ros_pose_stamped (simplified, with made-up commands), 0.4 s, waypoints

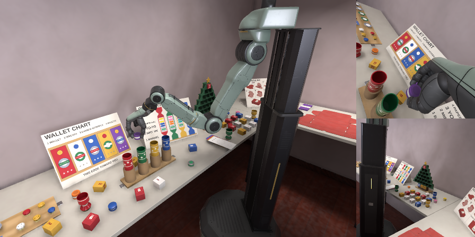R 666 99 230, 2 0 -100, 96 -27 2, 30, tips 19 29 149, 32 77 151, 8 79 150, -14 52 67. Base. Camera 420 973 727, 2 -91 -42, -100 -1 -2
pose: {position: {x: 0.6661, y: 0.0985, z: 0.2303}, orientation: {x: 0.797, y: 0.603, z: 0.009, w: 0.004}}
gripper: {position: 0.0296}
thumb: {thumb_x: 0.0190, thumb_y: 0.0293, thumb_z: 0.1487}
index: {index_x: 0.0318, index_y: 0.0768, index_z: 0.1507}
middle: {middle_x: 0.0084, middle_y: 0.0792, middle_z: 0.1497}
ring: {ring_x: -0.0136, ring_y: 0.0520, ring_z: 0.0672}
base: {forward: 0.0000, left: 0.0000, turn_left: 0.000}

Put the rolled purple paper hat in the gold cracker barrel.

pose: {position: {x: 0.5897, y: 0.0817, z: 0.2159}, orientation: {x: 0.798, y: 0.603, z: 0.001, w: 0.000}}
gripper: {position: 0.0157}
thumb: {thumb_x: 0.0206, thumb_y: 0.0405, thumb_z: 0.1464}
index: {index_x: 0.0304, index_y: 0.0690, index_z: 0.1488}
middle: {middle_x: 0.0081, middle_y: 0.0753, middle_z: 0.1479}
ring: {ring_x: -0.0136, ring_y: 0.0512, ring_z: 0.0676}
base: {forward: 0.0000, left: 0.0000, turn_left: 0.001}
